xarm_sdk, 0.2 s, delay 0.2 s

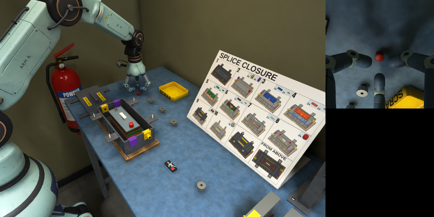R 533 204 35, -1 0 -100, 100 0 -1, 28, tips 0 -22 132, 19 11 133, -19 11 133. Base. Camera 121 -600 581, 46 66 -60, 81 -59 -2
arm.set_servo_cartesian([533.2, 203.8, 34.8, -179.7, 0.0, 89.8])
arm.set_gripper_position(165)
arm.move_thumb(0.0, -21.6, 132.2)
arm.move_index(18.7, 10.9, 132.5)
arm.move_middle(-19.3, 10.6, 132.7)
base.move(0.0, 0.0, 0.0)

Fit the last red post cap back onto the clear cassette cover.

arm.set_servo_cartesian([533.3, 203.5, 21.4, -179.8, -0.2, 89.7])
arm.move_thumb(0.0, -22.4, 132.2)
arm.move_index(18.9, 11.1, 132.7)
arm.move_middle(-19.5, 10.8, 132.8)
base.move(-0.1, -0.1, 0.0)
